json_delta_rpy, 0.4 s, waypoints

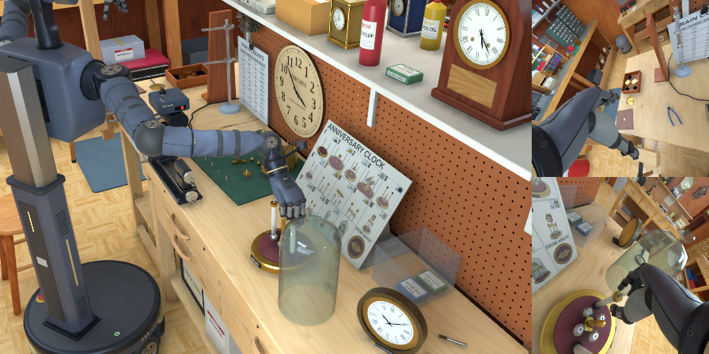R 36 -851 160, -1 -2 -100, -49 -87 2, 18, tips 15 24 124, 15 70 125, 6 44 70, -10 40 63, -21 39 58. L 540 175 456, 0 0 -100, -100 0 0, 96, tips 15 12 123, 21 -106 124, 4 -106 125, -13 -107 122, -28 -104 102. Base. Camera -1114 -1381 1111, 74 40 -54, 48 -88 0

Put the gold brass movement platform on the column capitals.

{"right": {"position": {"x": 0.5, "y": 0.2, "z": 40.6}, "thumb": {"thumb_x": 0.2, "thumb_y": 0.5, "thumb_z": 0.0}, "index": {"index_x": -0.1, "index_y": -0.9, "index_z": 0.0}, "middle": {"middle_x": 0.2, "middle_y": -0.2, "middle_z": 3.4}, "ring": {"ring_x": 0.0, "ring_y": 0.0, "ring_z": 2.7}, "little": {"little_x": 0.1, "little_y": 0.2, "little_z": 1.5}}, "left": {"position": {"x": 0.1, "y": 0.2, "z": -0.1}}}
